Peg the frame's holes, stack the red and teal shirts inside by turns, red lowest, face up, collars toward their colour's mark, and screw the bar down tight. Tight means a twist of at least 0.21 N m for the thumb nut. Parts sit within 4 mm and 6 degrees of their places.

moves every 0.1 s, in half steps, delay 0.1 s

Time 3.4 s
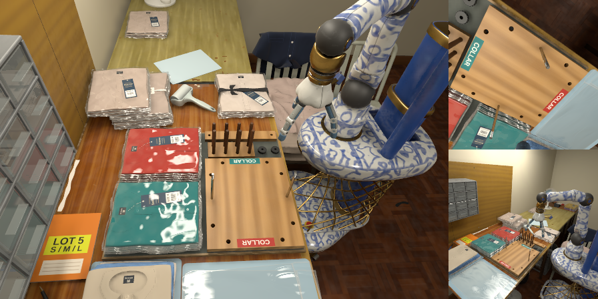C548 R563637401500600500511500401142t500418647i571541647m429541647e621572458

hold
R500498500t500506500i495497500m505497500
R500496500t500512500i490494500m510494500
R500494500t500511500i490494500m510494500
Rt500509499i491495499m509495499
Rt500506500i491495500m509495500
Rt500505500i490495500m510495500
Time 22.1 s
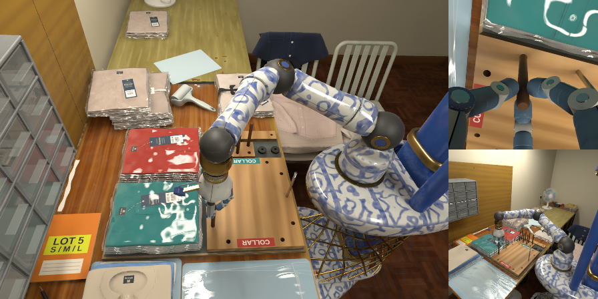C548 R504679359500600500520500598011t500486647i512506647m488506647e545619428

Rt500491500i508505500m492505500
Rt500493500
hold
hold
hold
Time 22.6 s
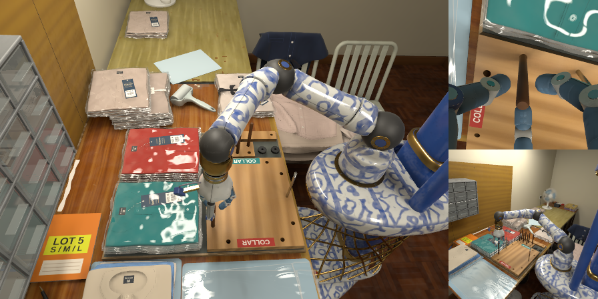C548 R504679359500600500520500598029t500477647i519511647m481511647e545619428

R499494502
R501464503e503490499
R504434508
R515438537
R526458572
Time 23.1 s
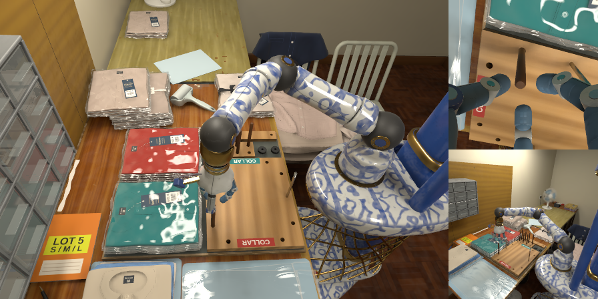C548 R504670360499600500520500598029t500477647i520511647m480511647e546616429

R533478596e543490589
R538494606e550500595
R538500610e558504596
R540500611e564506590
R540500611e570508585
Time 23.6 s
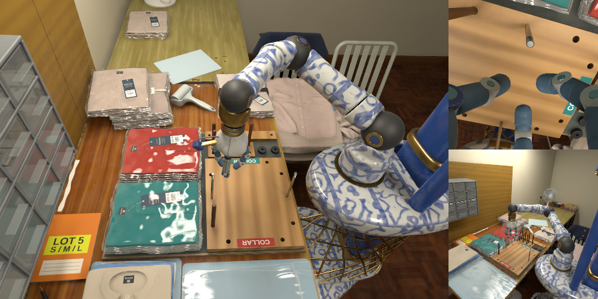C548 R514666387499600500520501598029t500477647i520511647m480511647e559613451

R540500611e575510578
R538502610e578512573
R539502609e581514566
R538500610e585514559
R540500611e596494548
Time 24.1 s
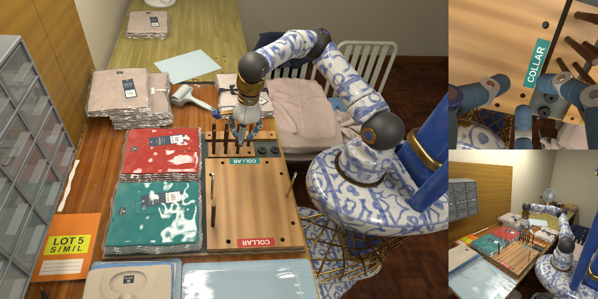C548 R524666414499600500520501598029t500477647i520511647m480511647e580616472

R539502609e596490539
R538508600e584506533
R526530572e557524526
R514548541e528528516
R505534516e512518508
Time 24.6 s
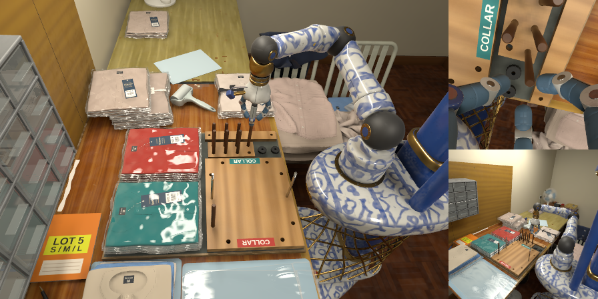C548 R535670441500600500520501598029t500477647i520511647m480511647e603618482

hold
R500500500
hold
R500502500t500503500i497498500m503498500
R500512500t500505500i495497500m505497500
R498522499t500505500
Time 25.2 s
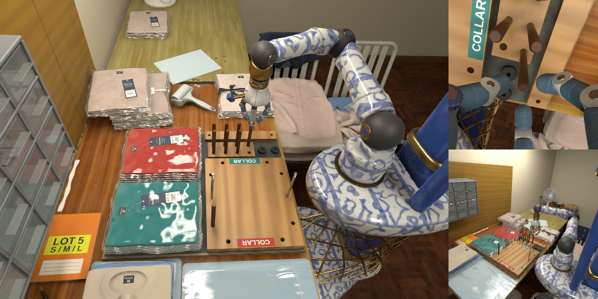C548 R535674443500600500520500598028t500478647i519511647m481511647e605621483

R498526499t500505500i495497500m505497500
R498526499t500505500i495497500m505497500
R500516500t500505500i495497500m505497500
Rt500505500i495497500m505497500
R500500500t500505500i495497500m505497500
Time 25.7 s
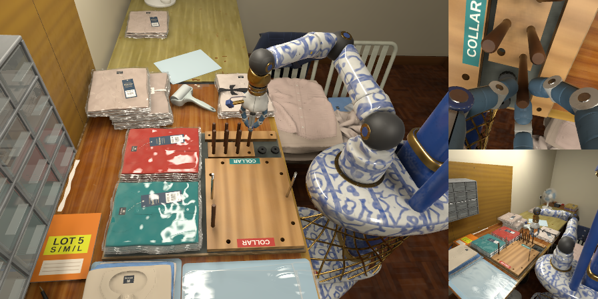C548 R535680443500600500520500598011t500486647i512507647m488507647e604623484

Rt500502499i496498498m504498498
Rt500507496i490494493m510494493
Rt500511493i484491489m516491489
Rt500513493i483491489m517491489
R501494498i484491490m516491490
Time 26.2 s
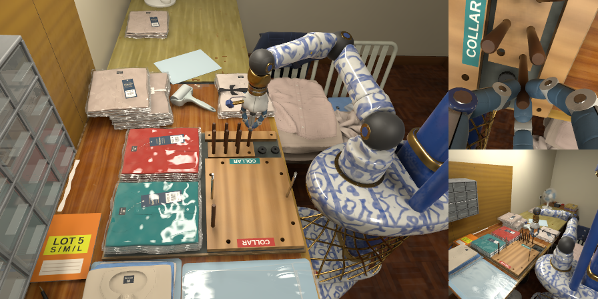C548 R535680443500600500520500598006t500488646i510505647m490505647e604623484

R501472498t500511494
R499448496e496476492
R494448468e482476490
R487462439e458472479
R482480409e440476473
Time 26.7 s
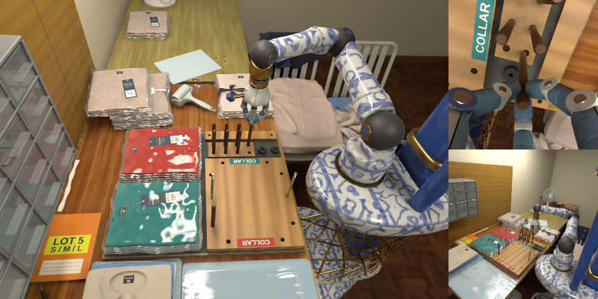C548 R535671440500600500520500598006t500489646i510506646m490506646e603619482

R480494392e426476464
R478500385e420478456
R479500383e418480449
R478500385e419482440
R478500385e421484435
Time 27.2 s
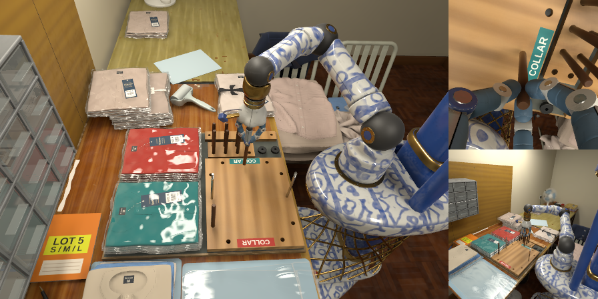C548 R529669411500600501520499598006t500489646i509505646m490506646e582612471

R478500385e424488427
R478500385e427490422
R478502385e434492416
R478500385e438494411
R478500385e443498407
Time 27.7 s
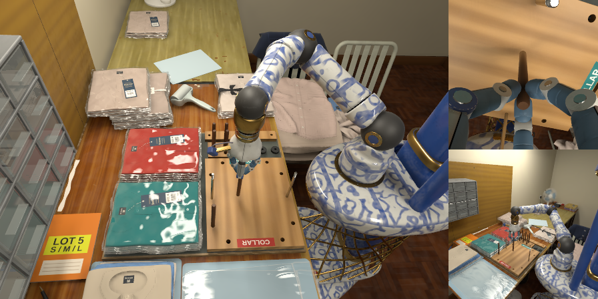C548 R523669383500600501520499598006t500489646i509505646m490506646e561608450

R478504387e450502405
R481514402e461510417
R486520423e471514435
R491514459
R496506488
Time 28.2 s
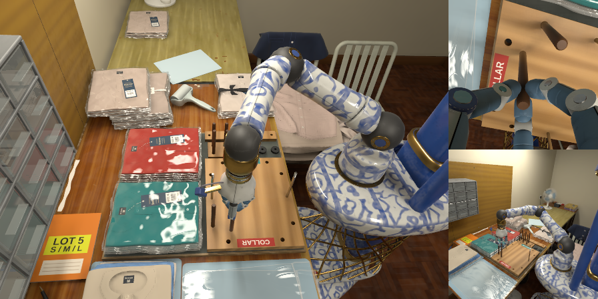C548 R516671352500600501520499598006t500489646i509505646m490506646e548610426

R500500500
hold
R499500497
R496502486
R494504475
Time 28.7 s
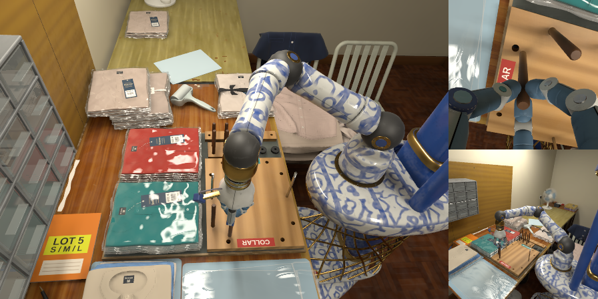C548 R516672350500600500520500598006t500489646i509505646m490506646e547610425

R496508480
R500512494
R499516502
R499518502
R500520500
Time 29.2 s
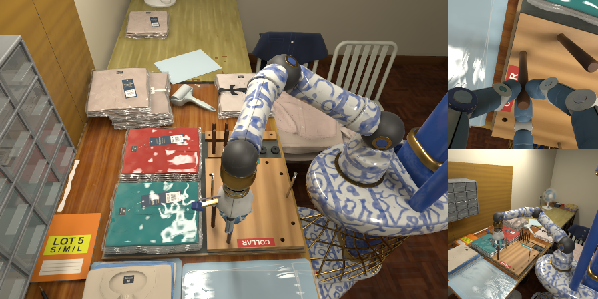C548 R515675346500600500520500598006t500489646i509505646m490506646e546611421

R500518500
R500510500
hold
hold
R500500500t500509496i488493493m512493493
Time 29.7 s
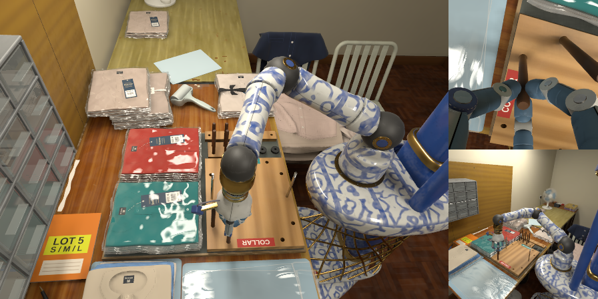C548 R515679346500600500520500598006t500489646i509505646m490506646e545613422

Rt500503499i496497498m504497498
Rt500499500i501500500m499500500
Rt500499500i501501500m499501500
Rt500498500i501501500m499501500
Rt500498500i502501500m498501500
Rt500494499i505503499m495503499
Rt500491500i508505500m492505500
Rt500493500
hold
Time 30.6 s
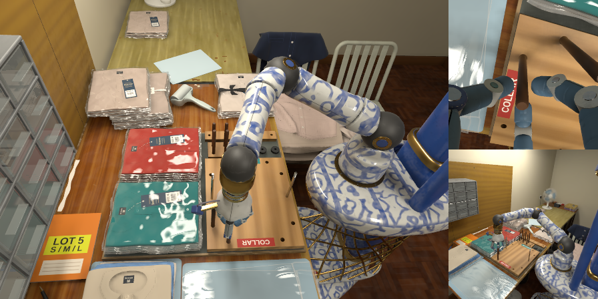C548 R515679346500600500520500598020t500481646i515509646m485509646e545613422

Ri502501500m498501500
hold
R500492500
R501460503
R502430511e513474506
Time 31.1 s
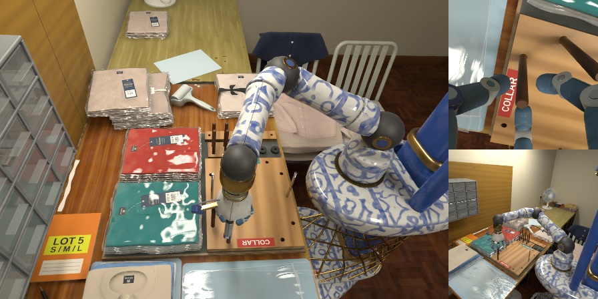C548 R515678346500600500520500598029t500478646i520511647m480511647e545613421

R506438551e521478543
R509464592e533482581
R510484618e544488600
R512496625e551498604
R513500629e556506602
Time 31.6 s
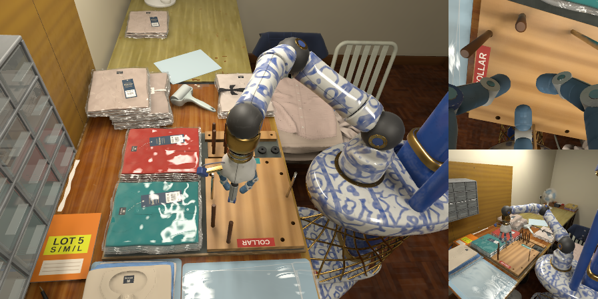C548 R517666364499600500520501598029t500478646i520511647m480511647e553607436

R513500629e562510597
R511500627e565512588
R511502628e571514582
R513502629e574516574
R513500627e574520568
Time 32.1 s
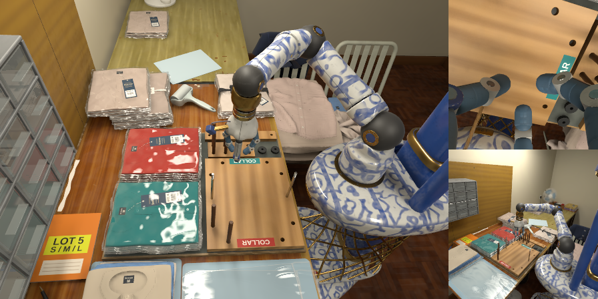C548 R521666402499600500520501598029t500478646i520511647m480511647e571610462

R511500627e575520560
R512506620e570520549
R509530590
R505550554502500501500
R500538523
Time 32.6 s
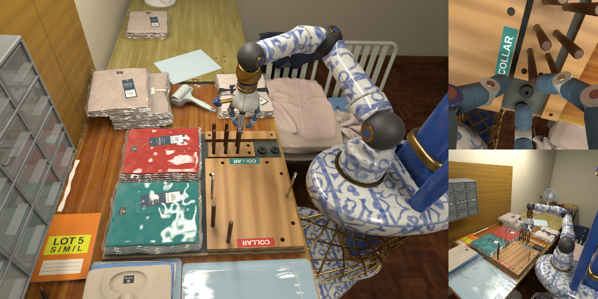C548 R525670431500600499520501598029t500478646i520511647m480511647e590616477

hold
hold
hold
R498512499t500502500i497498500m503498500
R498524499t500504500i496497500m505497500
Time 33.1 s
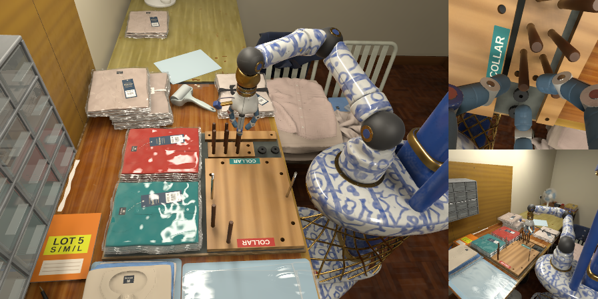C548 R525674433499600500520500598029t500478646i520511647m480511647e592618478

R498528499t500504500i495497500
R500524500t500504500i495497500m505497500
R500514500t500504500i495497500m505497500
R499506502t500504500i495497500m505497500
Rt500504501i495497500m505497500
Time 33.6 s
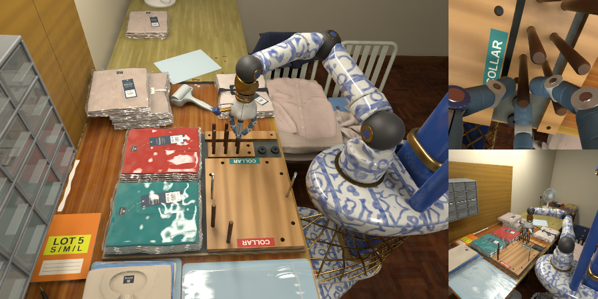C548 R525679433500600500520500598016t500483646i514508647m487508647e591621479

R500500500t500504501i495497500m505497500
Rt500505500i497498500m503498500
Rt500505497i493496496m507496496
Rt500509494i487493491m513493491
R500494500t500513492i482490487m518490487
R500470500i483491489m516491489e499494497
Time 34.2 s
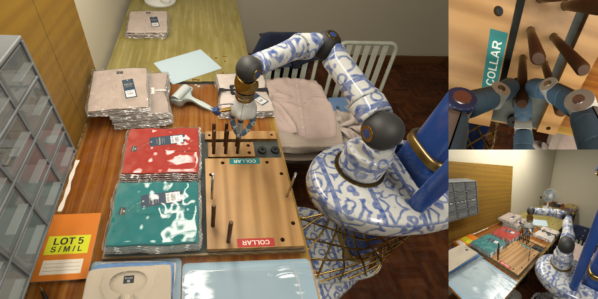C548 R524680433499600500520500598007t500487647i509505647m491505647e591621479

R502446494i484491490
R514448467
R525464433
R534482406e472476478
R541494392e461480472
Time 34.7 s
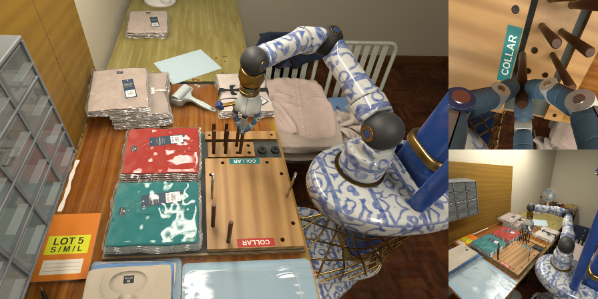C548 R527669425499600500520500598006t500487646i509505646m491505646e590615476

R545500387e455476464
R544500384e450472455
R543500386e446472448
R543502386e443472438
R544502384e442470429
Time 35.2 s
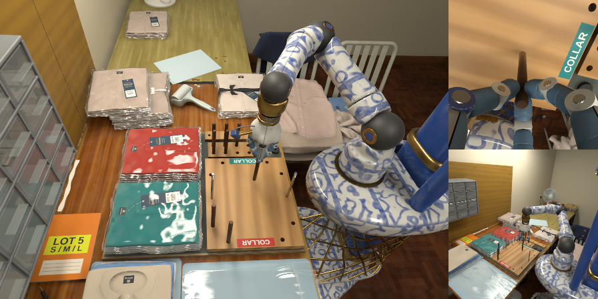C548 R538668395499600501520499598006t500487646i509505646m491505646e577607466

R544500384e443470421
R544500384e446472412
R543502386e450476407
R539512399
R531520422
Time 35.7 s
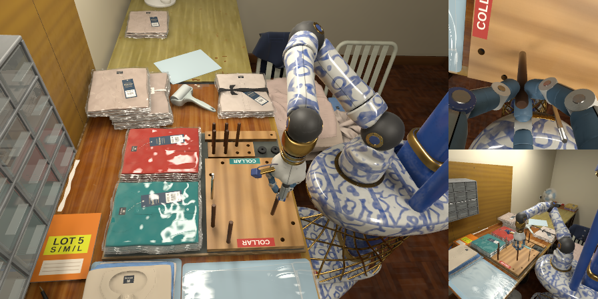C548 R550669363499600501520499598006t500487646i509505646m491505646e562599443

R517516455
hold
hold
hold
R504504482
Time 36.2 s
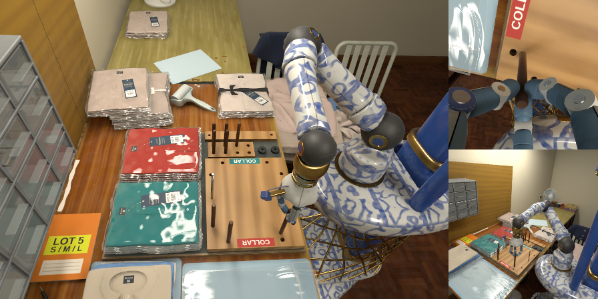C548 R554672353499600500520500598006t500487646i509505646m491505646e558597433

R508506471
R508510477
R504512493
R500516500
R500518500
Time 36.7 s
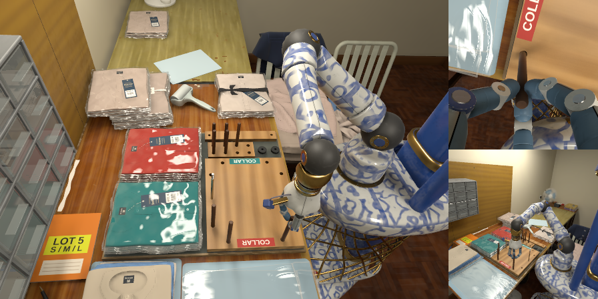C548 R555674348499600500520500598006t500487646i509505646m491505646e556597428

R500520500
R499518502
R499512502
hold
hold
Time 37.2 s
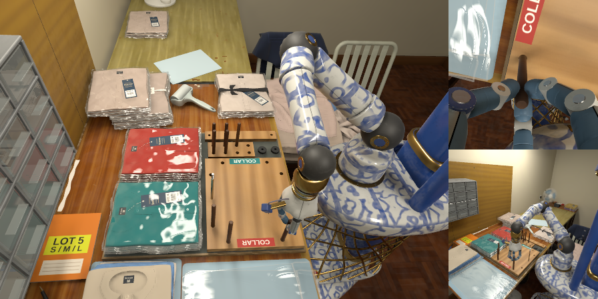C548 R555679349499600500520500598006t500488646i509505646m491505646e555598428

R500500500t500506497i492496496m508495496
Rt500500501i499500500m501500500
Rt500499500i501500500m499500500
Rt500499500i501501500m499501500
Rt500498499i502501499m498501499
Rt500497499i502501499
Rt500491500i509505500m491505500
hold
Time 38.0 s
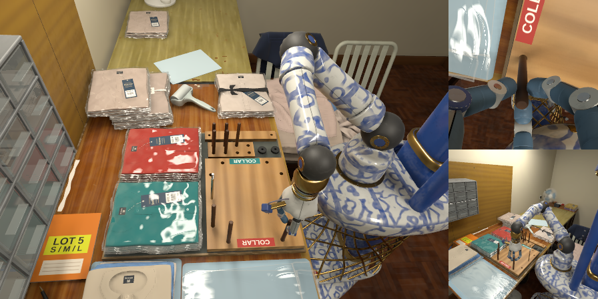C548 R555679349499600500520500598012t500484646i512506646m489506646e555598428

Rt500495500
Rt500499500i503502500
hold
hold
R500478500e501500504
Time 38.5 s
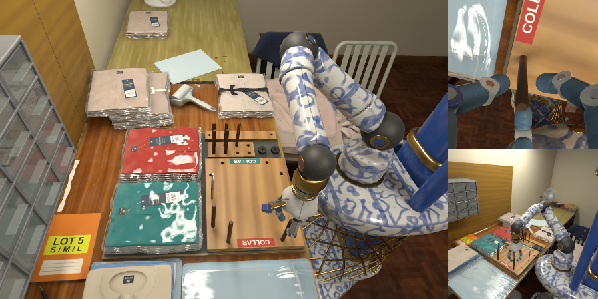C548 R555679349499600500520500598029t500477646i520511647m480511647e555598428

R499442502
R491434526
R477452566501500498500
R466474600e538516593
R461490613e543528602
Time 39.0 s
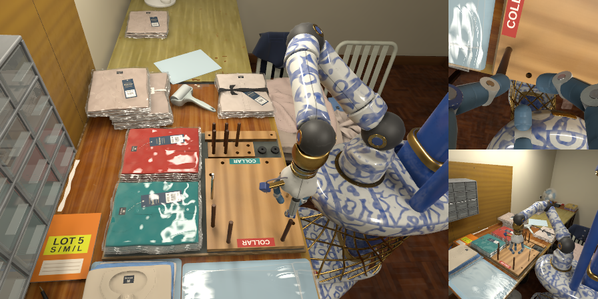C548 R552667358500600500520500598030t500477646i520511647m480511647e560596436

R460498617e550532595
R457500619e555534591
R457502619e557534581
R460502617e558534571
R460502617e557532562
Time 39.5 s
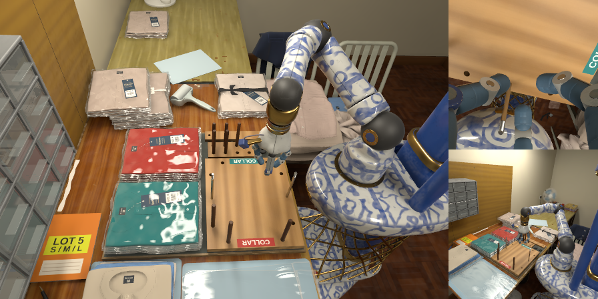C548 R541666390500600499520501598030t500477646i520511647m480511647e574605462

R457500619e556530553
R457500619e552530545
R459502619e546528537
R459502619e541522529
R458502617e531520521
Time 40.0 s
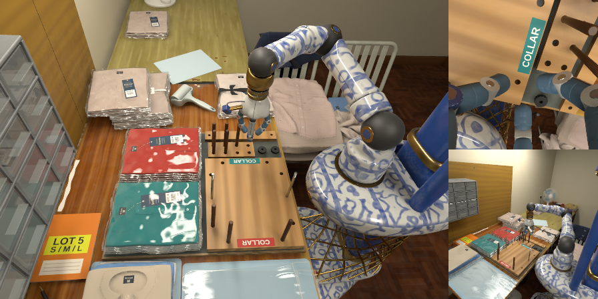C548 R531666423501600499520501598030t500477646i520511647m480511647e589614476

R464518598e521526518
R475544566e510530514
R486546533e507526511
R495526513
hold
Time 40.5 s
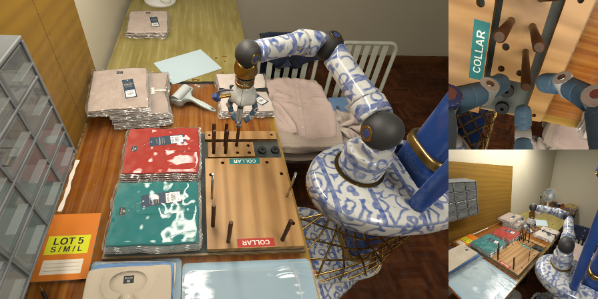C548 R524673441500600499520500598030t500477646i520511647m480511647e594622480

hold
hold
R498512499t500505500i496498500m505497500
R498522499499500502500
R498526499t500505500i496498500m505497500
R500524500t500505500i496498500m505497500
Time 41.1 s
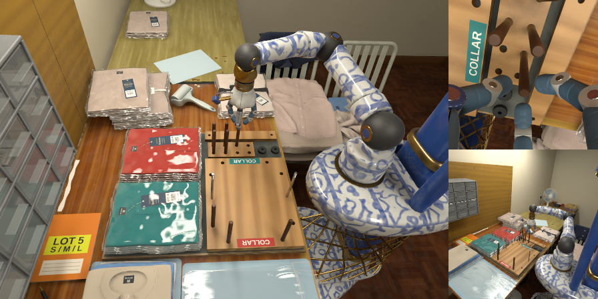C548 R524676442500600500520500598023t500481647i518510647m483509647e595623481

R499516502t500505500i496498500m505497500
Rt500505500i496498500m505497500
Rt500505500i495497500m505497500
Rt500505500i495497500m505497500
Rt500501500i499499500m502499499
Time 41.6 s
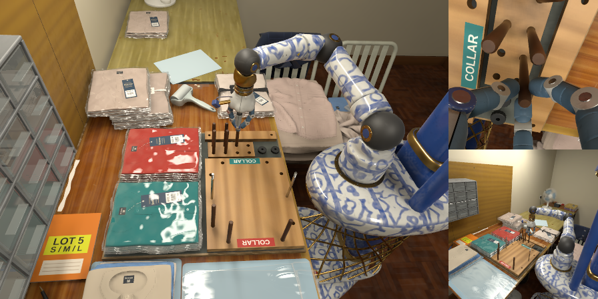C548 R524680442499600500520500598010t500488647i513507647m490506647e595625481

Rt500505497i493496496m508496495
Rt500510494i487492491m514492490
R500494500t500513492i483491488m517490488
R500470500t500512493i484491489m516491489
R502448494i484492491
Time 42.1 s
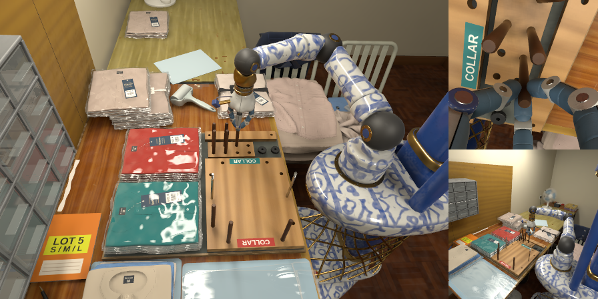C548 R524679442499600500520500598006t500489646i511506646m491505646e595624481

R517448468e498476493
R534462438e494478492
R547482413e489476488
R555494396e482476483
R557500390e472476478
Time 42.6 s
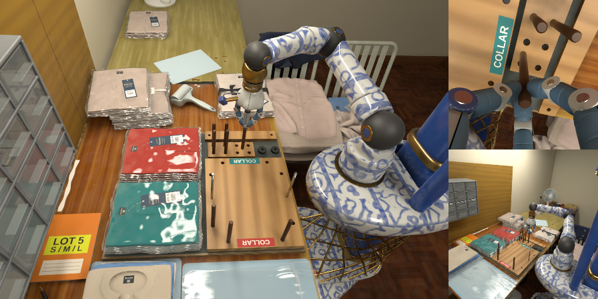C548 R530669430499600500520500598006t500489646i511506646m492505646e594617479

R559502391e466476476
R559502391e460472467
R559502391e453468458
R559500391e449464451
R559500391e444462441
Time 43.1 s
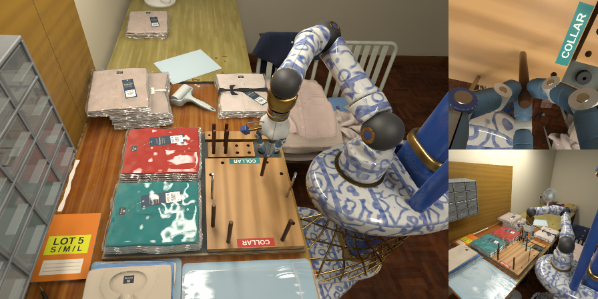C548 R545669400499600501520500598006t500489646i511506646m492505646e584609471

R559502391e442462429
R558504393e443460419
R551512406i484491490m515491490e449468421
R541520425
R523516457
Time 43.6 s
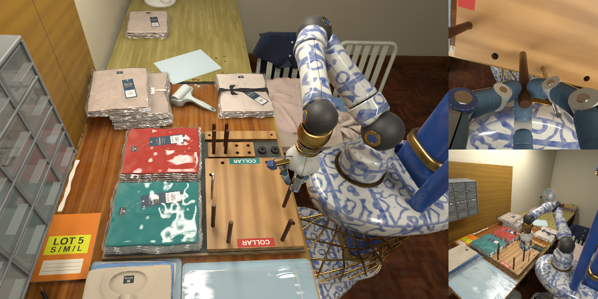C548 R560670371499600501520499598006t500489646i511506646m491505646e569598451

hold
hold
hold
R510502484
R518506472
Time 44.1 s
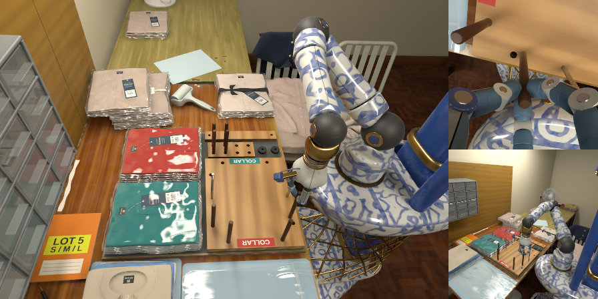C548 R563672366499600500520500598006t500489646i511506646m491505646e566596446

R513510479
R504512493
R500514500
R500518500
R500520500
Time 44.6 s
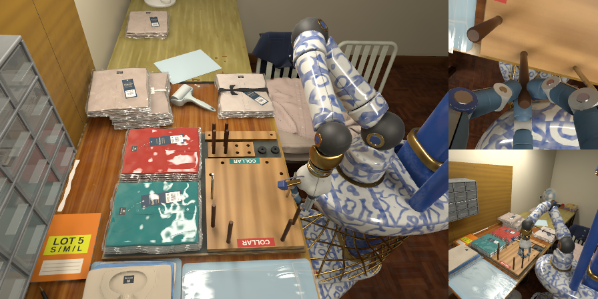C548 R565675362499600500520500598006t500489646i511506646m491505646e564595441

R500520500
R500512500
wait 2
Rt500509496i488493493m512493493
Rt500503499i496498498m504498498
Rt500499500i501500500m499500500
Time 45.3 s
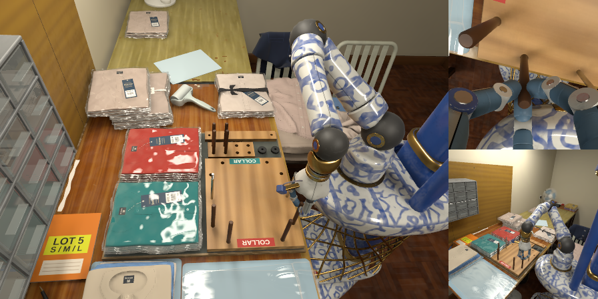C548 R565679362499600500520501598007t500489646i512506646m491505647e563596441

Rt500499500i501501500m499501500
Rt500498500i501501500m499501500
Rt500498500i502501500m498501500
Rt500494500i505503500m494504500
Rt500491500i508504500m491505500
Ri505503500
Ri503502500m495503500
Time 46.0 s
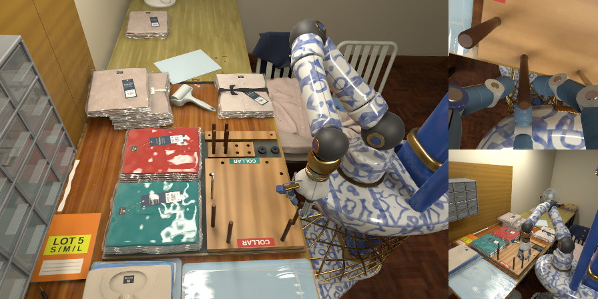C548 R565679362499600500520501598024t500480646i518510646m483509647e563596441

hold
Rt500499500
R500492500
R497460501
R492430510e520494522
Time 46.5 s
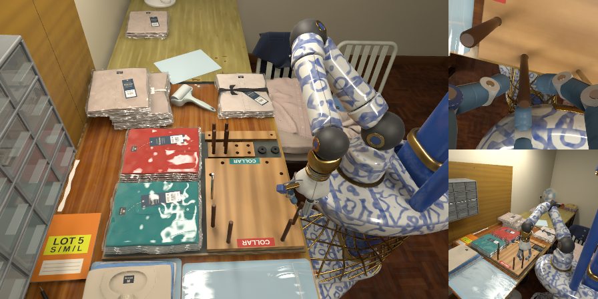C548 R565677362499600500520501598030t500477646i520511646m480511647e563596441

R469440540
R442464575501500498500
R429484596
R426496599
R423500600e537544564
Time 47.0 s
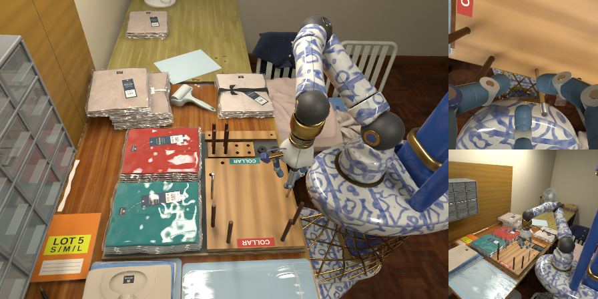C548 R553666379500600499520501598030t500477646i520511646m480511647e572600456

R420500604e534544554
R422500604e531536545
R423502602e528528535
R423502602e523526527
R423500602e514526520
